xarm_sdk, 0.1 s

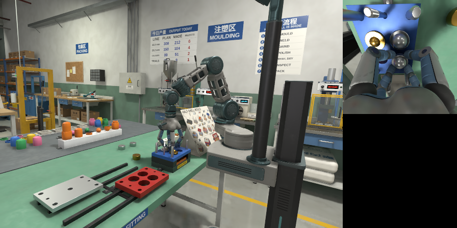R 378 135 890, 0 -9 -100, 69 -72 7, 38, tips 0 -28 157, 28 0 157, 0 29 157, -29 0 157. Base. Camera -150 972 1207, 53 -83 -15, -84 -54 5
arm.set_servo_cartesian([378.2, 134.6, 890.0, 176.2, 3.5, 43.9])
arm.set_gripper_position(201)
arm.move_thumb(0.0, -28.2, 156.6)
arm.move_index(28.0, 0.0, 156.7)
arm.move_middle(0.0, 28.7, 156.9)
arm.move_ring(-28.9, 0.0, 157.2)
base.move(0.0, 0.0, 0.0)

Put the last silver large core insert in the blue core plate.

arm.set_servo_cartesian([378.3, 134.7, 889.0, 176.2, 3.6, 43.9])
arm.set_gripper_position(222)
arm.move_thumb(0.0, -31.2, 156.6)
arm.move_index(31.0, 0.0, 156.7)
arm.move_middle(0.0, 31.7, 156.9)
arm.move_ring(-31.9, 0.0, 157.2)
